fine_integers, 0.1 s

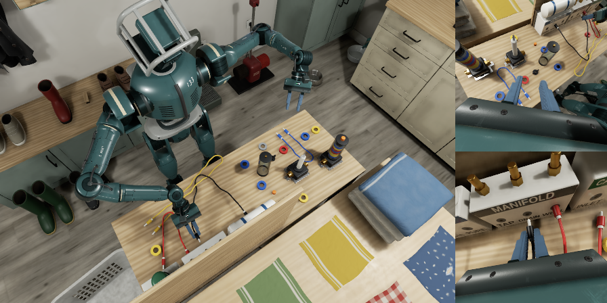R 535 -215 64, 67 -3 -74, -4 -100 1, 13. L 366 415 265, 44 -47 -77, -72 -69 1, 35. Base. Camera 862 -261 1264, -42 27 -87, 57 82 -1
53507,-21452,6384,29144,-538,11189,1344,36584,41450,26504,25056,-10613,9079,3494,0,0,0

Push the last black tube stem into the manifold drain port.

53948,-21486,5531,29208,-291,11214,49,36575,41465,26463,25057,-10615,9074,3494,9,-2,-1
